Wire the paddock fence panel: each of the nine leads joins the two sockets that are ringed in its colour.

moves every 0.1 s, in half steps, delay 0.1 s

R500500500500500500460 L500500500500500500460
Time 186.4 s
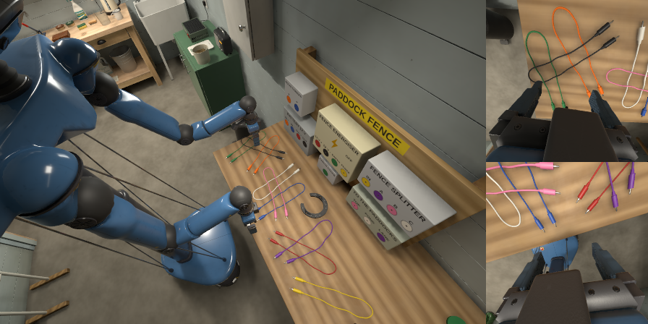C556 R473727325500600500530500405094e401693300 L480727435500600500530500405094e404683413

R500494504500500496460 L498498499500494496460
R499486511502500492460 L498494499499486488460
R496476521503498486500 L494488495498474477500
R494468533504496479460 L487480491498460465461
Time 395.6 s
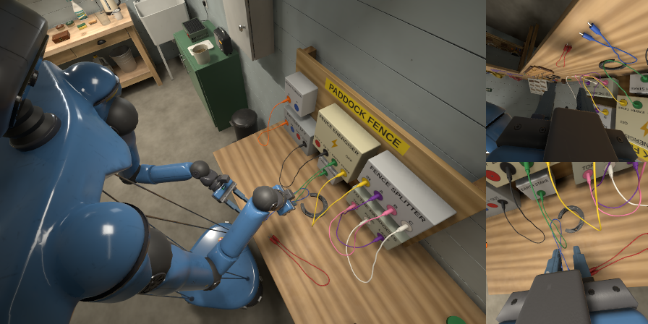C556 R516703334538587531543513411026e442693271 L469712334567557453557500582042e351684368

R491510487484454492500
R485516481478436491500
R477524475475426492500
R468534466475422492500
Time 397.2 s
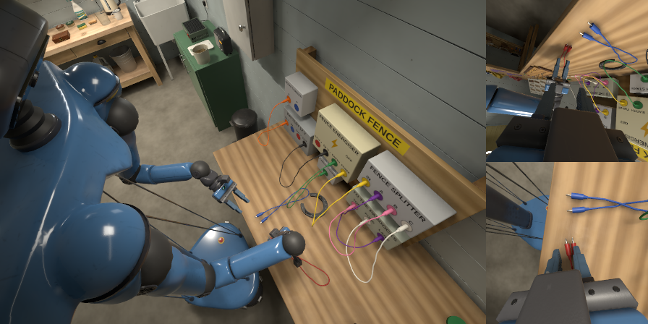C556 R496744310470591530571500570026e437694267 L470712334567557453557500582042e351684368

hold
R497500501498500499500
R500500500
R500500500
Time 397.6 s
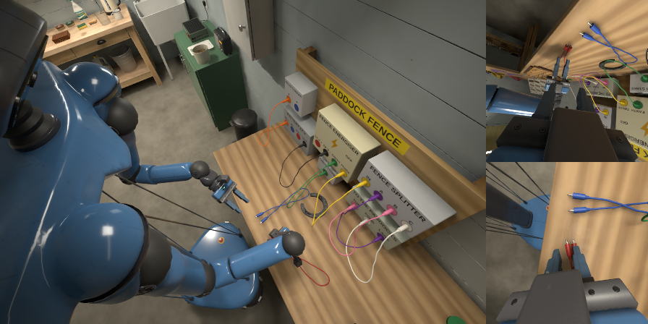C556 R495744310470591530571500571026e437694267 L469712334567557453557500582042e351684368

R493504505504500502500
R480510512506500501500
R471520517505498503500
R467526521506496505500
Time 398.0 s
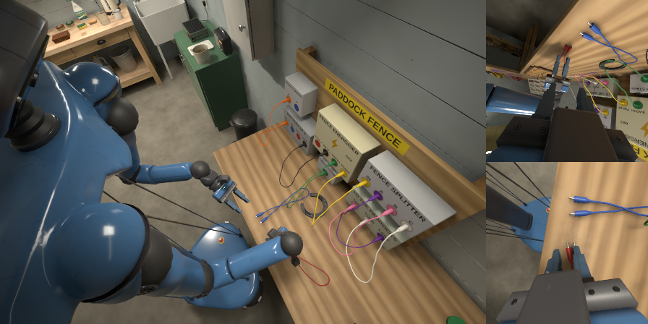C556 R493746311470590532570499571026e435694266 L470712334567557453557500582042e351684368

R471532517505498507500
R481534511503500508500
R490528506
R499518502
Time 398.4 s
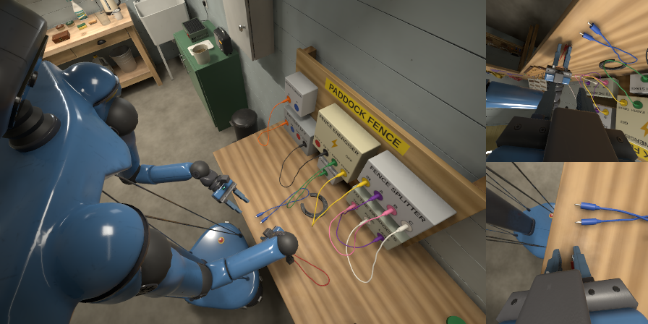C556 R487753315464587534569500572026e434694266 L469712334567557453557500582042e351684368

R502510501
R504502505
R508500511
R513500514
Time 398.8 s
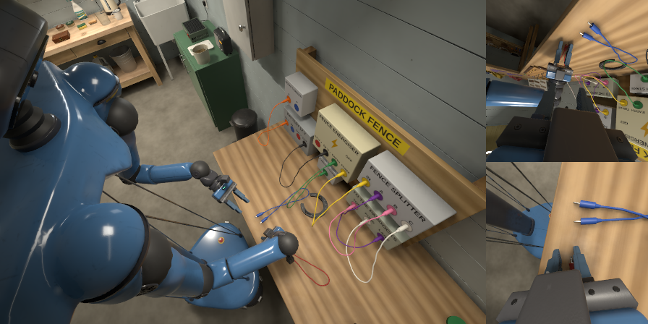C556 R488755315464587534569500572026e435694266 L469712334567557453557500582042e351684368

R513500514
R511500510
hold
hold
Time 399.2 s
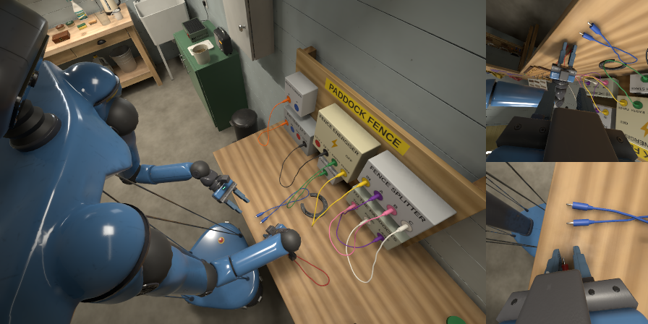C556 R490755318464587534569500572026e438694267 L470712334567557453557500582042e351684368

hold
hold
hold
R502500501
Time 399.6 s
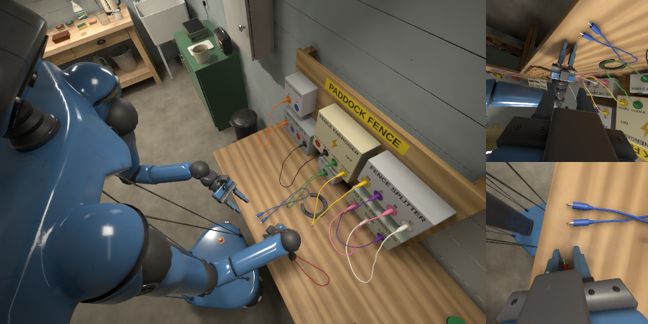C556 R490755318464587534569500572026e438694267 L469712334567557453557500582042e351684368

hold
R497500496
R493500492502500501500
R497498485
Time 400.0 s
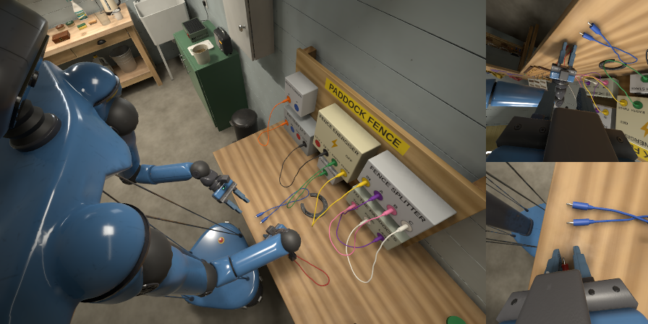C556 R490755317464587534569500572026e438694267 L470712334567557453557500582042e351684368

R506498479
R516500477
R523502478
R521502481
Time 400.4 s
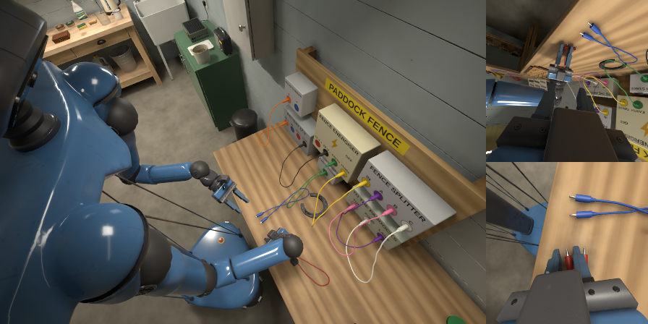C556 R492755313464586535570500572026e438694267 L469712334567557453557500582042e351684368

R519500485500500500475
R512500490
hold
hold
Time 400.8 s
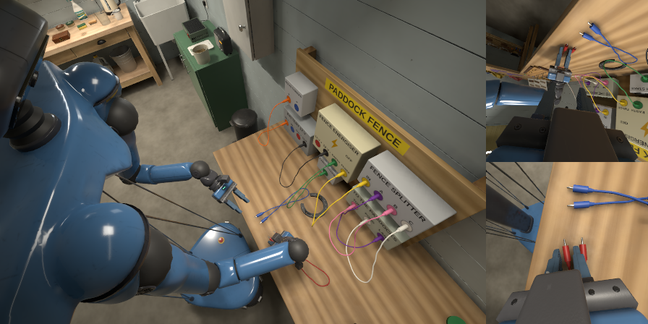C556 R495755310464586535570500572017e440694268 L469712334567557453557500582042e351684368

hold
hold
hold
R500490500504506505500
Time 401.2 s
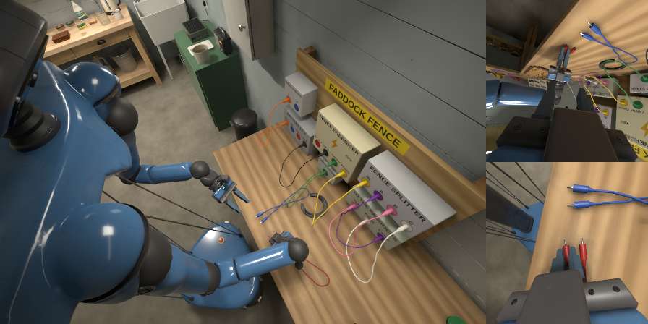C556 R495755310464586535570500572011e440694268 L469712334567557453557500582042e351684368

R499478502509516509500
R499456502520530514500
R500432500532546521500
R504406502545554525500
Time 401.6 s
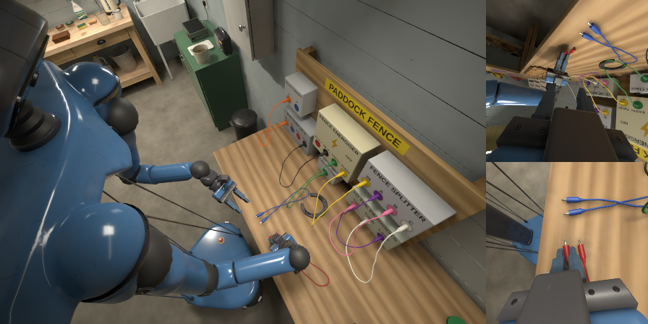C556 R495746311465576555584499554011e437694267 L470712334567557453557500582042e351684368

R504388505554556525500
R506370505563548525500
R510358507570536525500
R512348508575520520500
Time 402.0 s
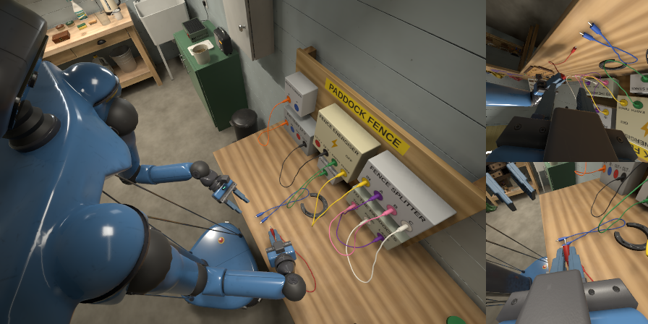C556 R496722311479543588597499524011e430693267 L469712333567557453557500582042e351684368

R512342506578510515500
R513340505579504513500
R514340503580500511500
R514340503569500510500 L500506500
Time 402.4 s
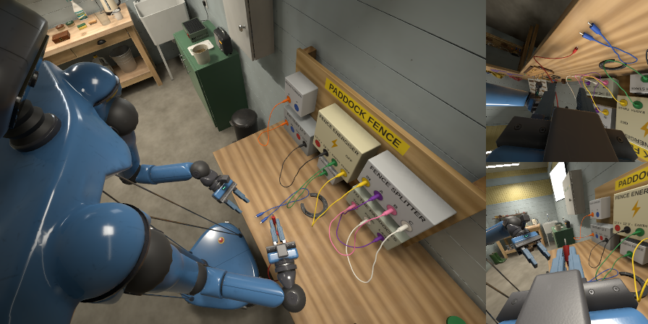C556 R499689313483487598599500517011e429693268 L470712334567557453557500582042e351684368

R515344501555500510500 L502516501499500497500
R513350500538498508500 L507532504499498497500
R511354501522496505500 L511548505499498497500
R508358502513494502500 L513562505498498499500
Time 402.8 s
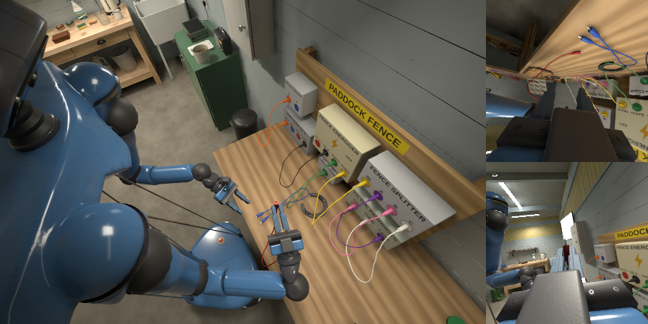C556 R502656313484453587598500518011e431694267 L471717334568556453557500582042e351684368

R506364501506492501500 L519576503
R503380499502490501500 L525580499502498501500
R500398500500490500500 L528580494
R499416502 L527570491501500503500
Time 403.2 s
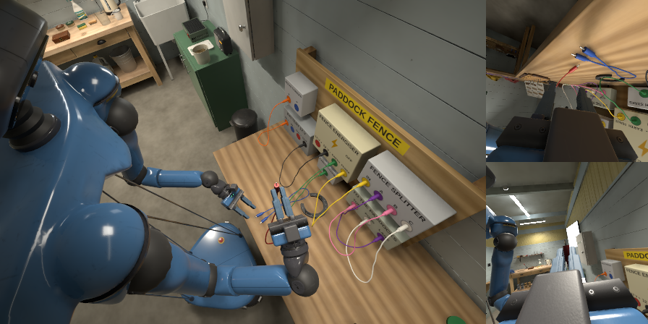C556 R502626313478450584597500525011e445693267 L476736334569556454556500583042e357687367

R499434502502498501500 L526560489501502503500
R500454500 L521542490
R498470499 L515528492502502501500
R498484499 L507514495
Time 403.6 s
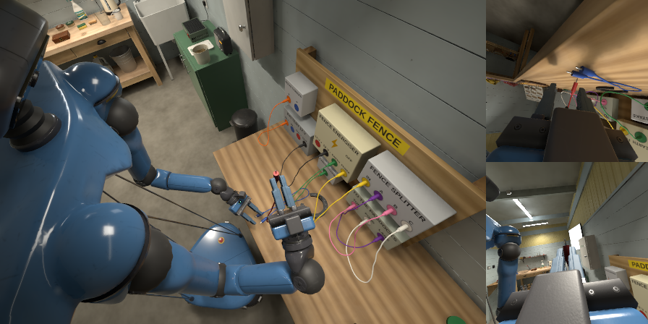C556 R502616313478450584596501526011e451693266 L481745332568557453557500582042e364689367

hold
hold
hold
hold
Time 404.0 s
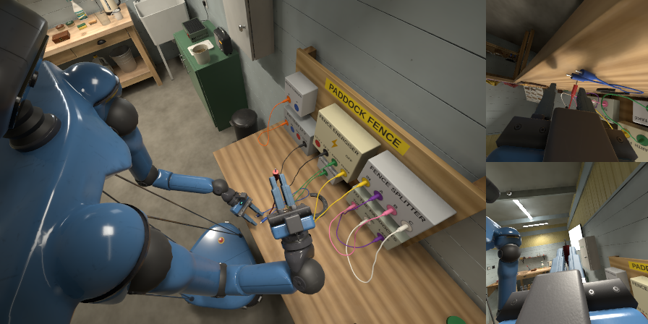C556 R502614313478450583597500526011e452692266 L481747331567557453557500582042e365690367

hold
hold
R500498500
hold
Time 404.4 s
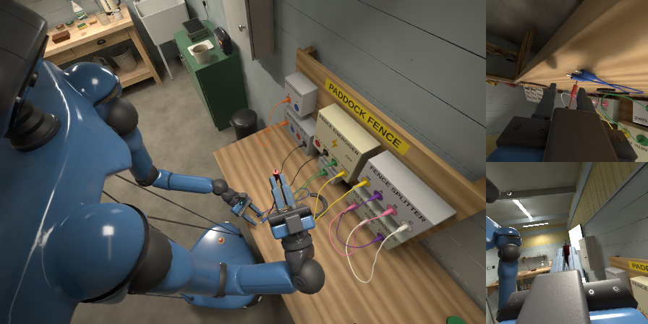C556 R502614313478450583597501526011e452692266 L481747331567557453557500582042e365690367

hold
hold
L510502498503500499500
L520502497505500498500
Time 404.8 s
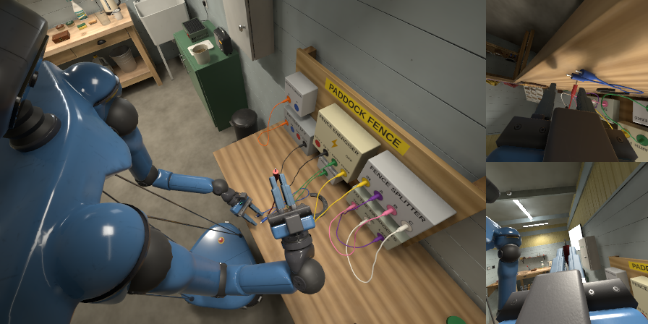C556 R502614313478450583597500526011e452692266 L481747331567558454557500582042e365690367

L532504494510500498500
L545508491510500498500
L553508489510500498500
L554506487510500498500
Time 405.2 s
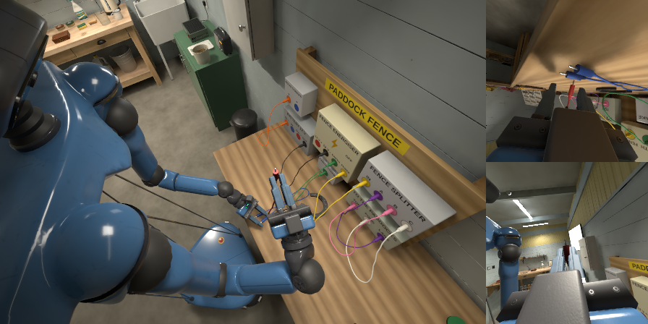C556 R502614313478450583597500526011e452692266 L489748330568559457557493582042e372692367

L553504484510500498500
L547504483508500497500
L534502486506500496500
L521500490505500498460
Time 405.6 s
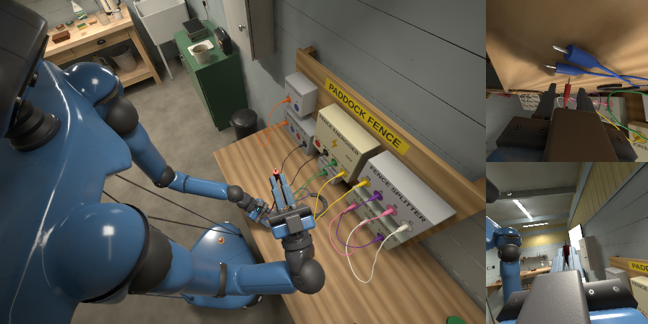C556 R502614313478450583597501526011e452692266 L500749327569561461557487581042e383693366

L509500496503500499460
L503500499500500500460
L500500500500500500465
L500498500500500500500
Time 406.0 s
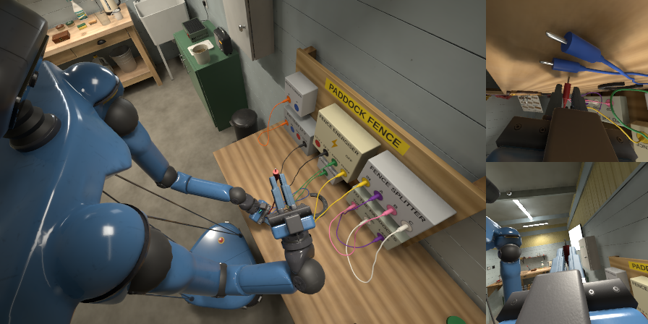C556 R502614313478450583597500526011e452692266 L502749326570561462557485581014e386694366

hold
R501502503 L499498502
R504510513494500504500 L496488507504502497500
R509520527487500507500 L495476513508506493500
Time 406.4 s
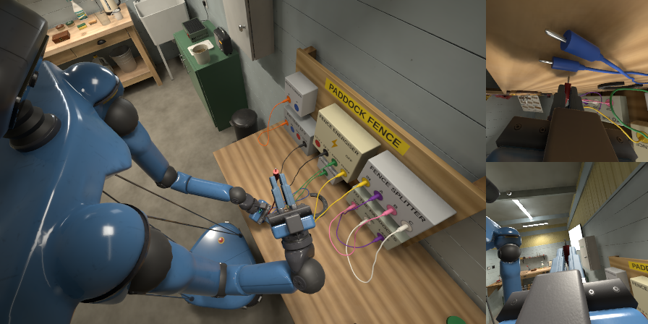C556 R503615314478450584597501526011e452692266 L502749326570561462557485581011e386694366

R515534546478498511500 L494458526518512487500
R521552565470498519500 L491444540529518483500
R526572581461500523500 L486434558544526480500
R529590593452502527500 L483426577557530477500
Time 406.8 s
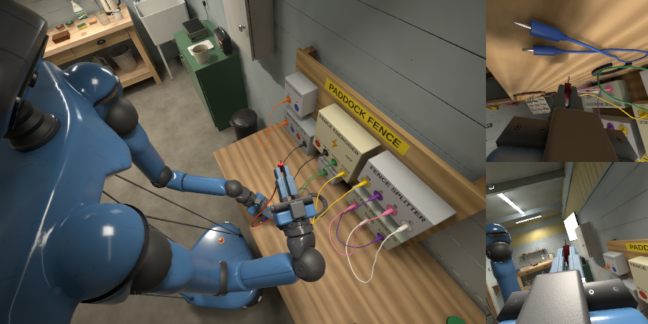C556 R506624325481464591595516526011e453692268 L500739333572560465563466570011e381693366

R528604595447504529500 L482430592564532481500
R524616593443506529500 L481438603568532485500
R519622586440510530500 L480444613573532490500
R516628578438514529500 L480450618572532494500
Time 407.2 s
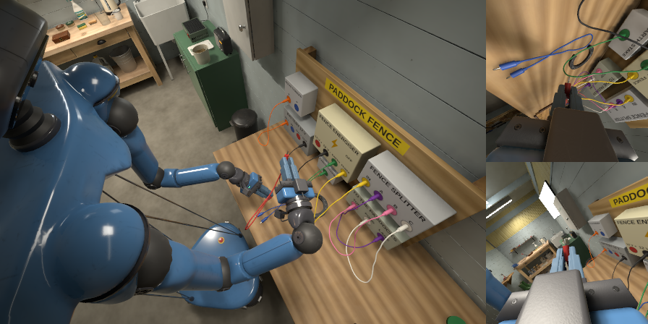C556 R512647346488499599589544511011e454692271 L496724354573565478568432527011e374692364

R513630567437518526500 L483456622572532500500
R511630557438522525500 L488460622569532506500
R510626543438528520500 L492468617566536511500
R506620532438530516500 L496474610565540517500
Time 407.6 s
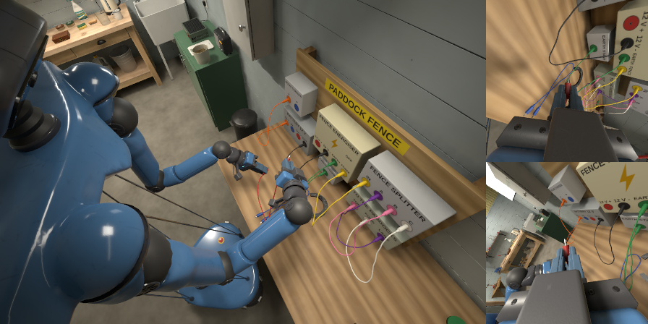C556 R514676360498542591578558475011e454692275 L492715379569573496569433473011e377692361

R505608521441534510500 L503478600561546522500
R506596510446536504500 L511484589555550524500
R510578503452538498500 L522496576545548521500
R514562503456538493500 L533508564536542518500
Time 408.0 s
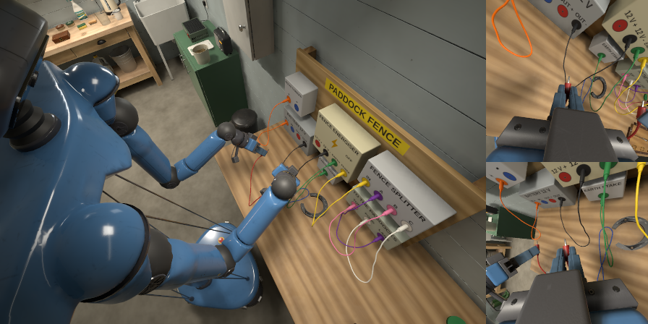C556 R516701364517579559560539430011e453691282 L494711402556583507556469423011e395694366

R521544511465534489500 L543524560527534514500
R529530522476528486500 L551540558518524509500
R537520541485522486500 L555556559507512504500
R544516558492514489500 L558568563
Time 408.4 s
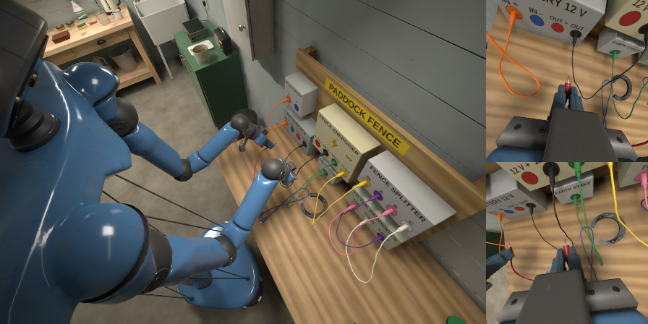C556 R521708368534586539546520414011e454690287 L503718413551585509542484411011e405692372

R551510568496508494500 L556570562
R552508574 L554566557499498497500
R548506565503500499500 L547556549
R540504549 L537542537499498497500
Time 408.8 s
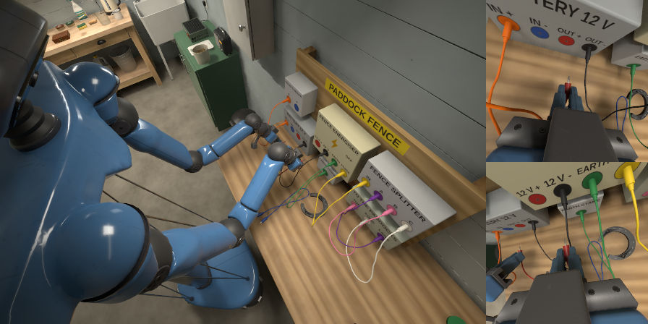C556 R532710383539585534542516411011e461684300 L515732427552585508541483410011e416689379

R528502532502500501500 L526526524
R520500519 L518514514499498497500
R510500507 L508506506
R502500501 L502500501501500498500
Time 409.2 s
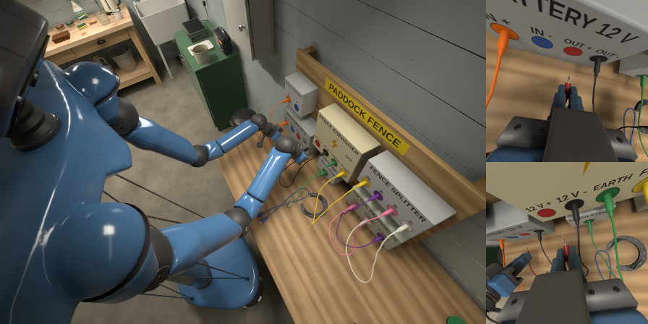C556 R537711390539585535542517411011e467679307 L521738432553585508542482411011e422686384

hold
hold
hold
L500500500
L511500505
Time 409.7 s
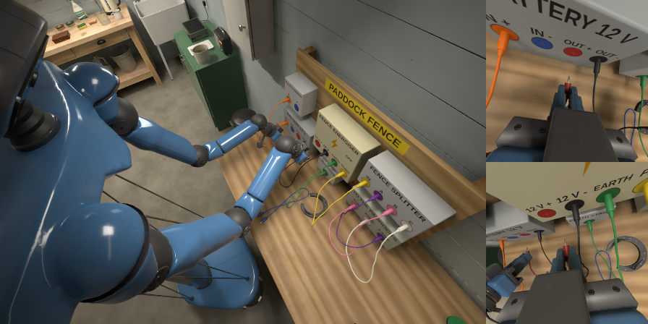C556 R537711390539585535542517411011e467678307 L521738432553584508542483411011e422686384

L529500513
L540498518
L542498519
L535500515
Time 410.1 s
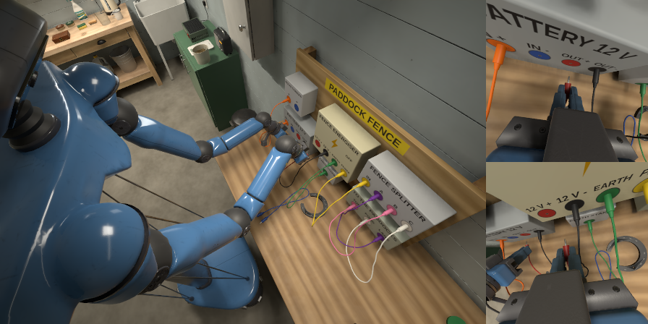C556 R537711390539585535542517411011e467678307 L528738435553584508542482411011e429682388

L525498513
L520498510
L516496508
L515496505
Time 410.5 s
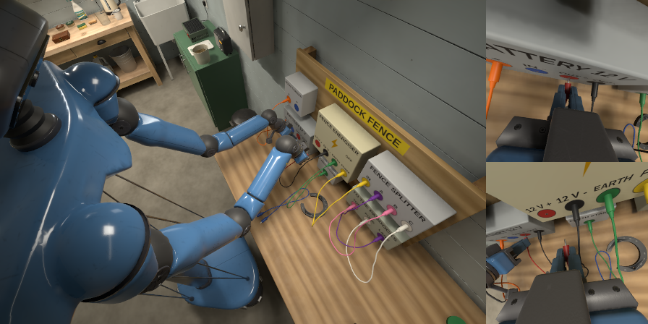C556 R537711390539585535542517411011e467678307 L533738437553585508542483411011e434679391

L519496507502500496500
L522494509
L523494512
L529492515504498493500
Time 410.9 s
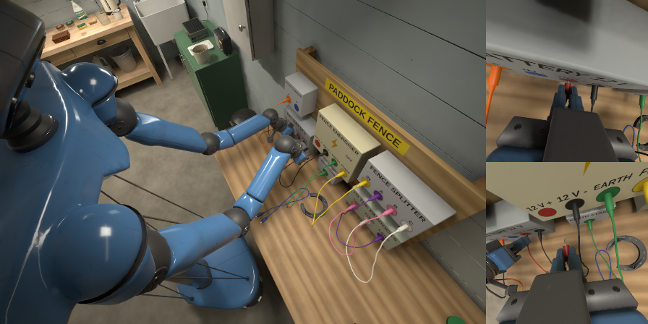C556 R537711390539585535542517411011e467678307 L534738438552585508542482411011e436677392

L533492515
L528492512
hold
L521494511
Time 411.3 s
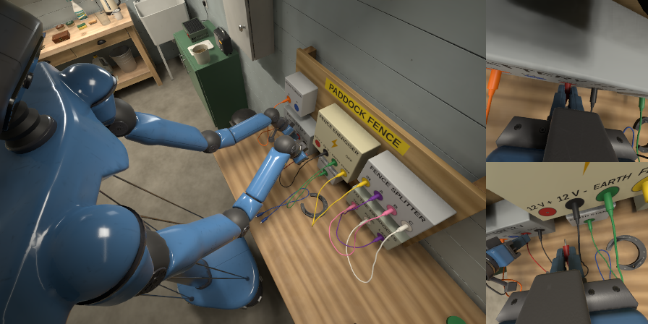C556 R536711390539585535542517411011e467678307 L535738439552585508542483411011e438675393

L512496506503500495500
L507498504502500496500
hold
hold
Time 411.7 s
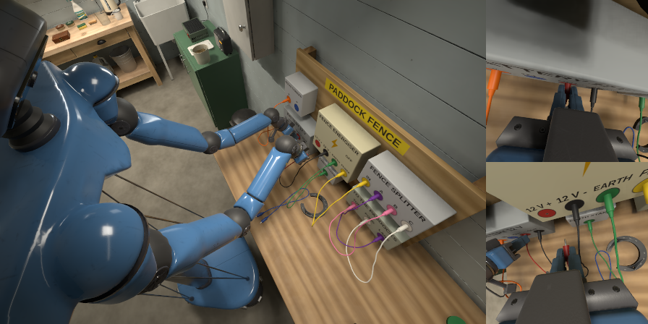C556 R537711390539585535542517411011e467678307 L535738439552585508542483411011e437676393

L510498503
hold
hold
L502502501500500500500
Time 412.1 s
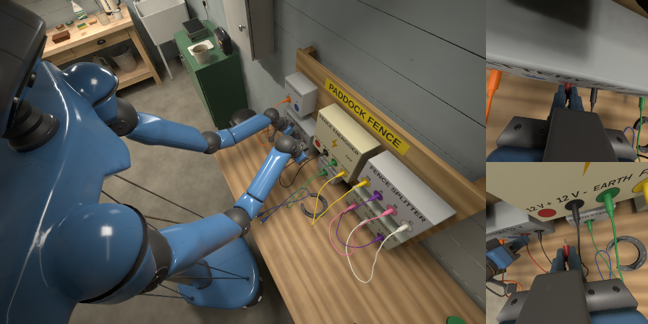C556 R537711390539585535542517411011e467678307 L535738439553585508542483411011e437676393

hold
hold
hold
L500500500
hold
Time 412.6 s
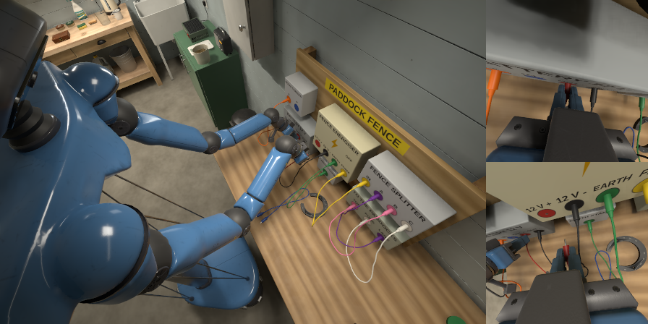C556 R537711390539585535542517411011e467678307 L535738439553585508542483411011e437676393

hold
hold
L500500500500500500519
hold
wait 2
